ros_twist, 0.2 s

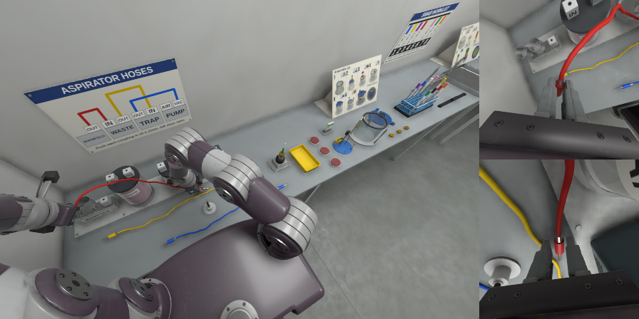R 458 -32 24, 7 -22 -97, 97 -22 12, 25. L 396 337 318, 40 9 -91, -51 -80 -31, 15. Base. Camera 7 -30 868, 50 -26 -83, -45 -89 0

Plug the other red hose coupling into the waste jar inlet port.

right_twist: {linear: {x: 0.002, y: 0.000, z: -0.016}, angular: {x: 0.00, y: 0.00, z: 0.00}}
right_gripper: {position: 0.025}
left_twist: {linear: {x: 0.000, y: 0.000, z: 0.000}, angular: {x: 0.00, y: 0.00, z: 0.00}}
left_gripper: {position: 0.000}
cmd_vel: {linear: {x: 0.000, y: 0.000}, angular: {z: 0.00}}
